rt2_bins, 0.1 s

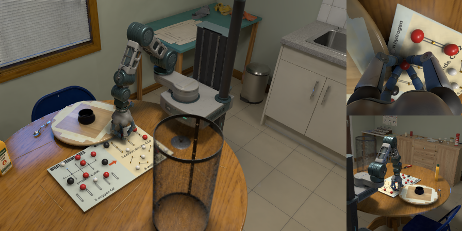R 393 -133 35, 0 0 -100, 47 88 0, 20, tips 0 -18 156, 20 0 156, 0 21 156, -19 0 156. Base. Camera 1195 874 1135, -61 -51 -60, -67 74 5

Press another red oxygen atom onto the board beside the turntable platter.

0 128 128 124 128 128 128 247 128 130 126 126 128 125 128 126 126 130 128 125 128 128 128
